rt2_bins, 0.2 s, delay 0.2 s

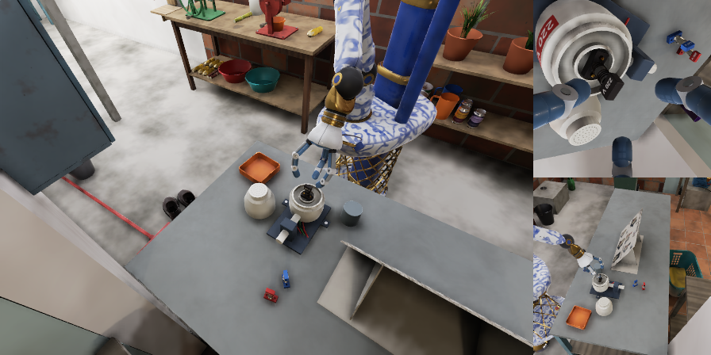R 493 287 166, 53 24 -82, 74 35 58, 59, tips 0 -37 147, 33 19 146, -33 19 146. Camera 809 649 716, -29 -58 -76, -86 50 -5

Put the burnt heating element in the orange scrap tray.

0 128 128 120 128 128 128 195 128 131 128 126 126 127 130 127 127
